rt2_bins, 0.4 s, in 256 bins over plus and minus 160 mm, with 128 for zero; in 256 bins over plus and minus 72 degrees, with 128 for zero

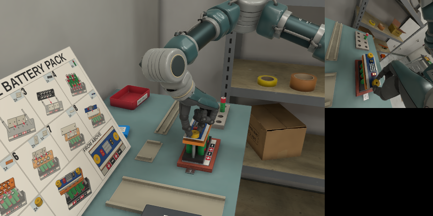R 450 -41 104, 0 -1 -100, -58 -81 1, 8, tips 16 30 124, 16 62 126, 7 45 62, -10 43 56, -22 42 51. Base. Camera 289 666 517, 30 -85 -44, -94 -33 0

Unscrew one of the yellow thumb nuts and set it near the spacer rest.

0 128 128 130 128 127 124 228 128 117 131 126 142 133 128 128 128 128 128 128 128 128 128 128 128 128
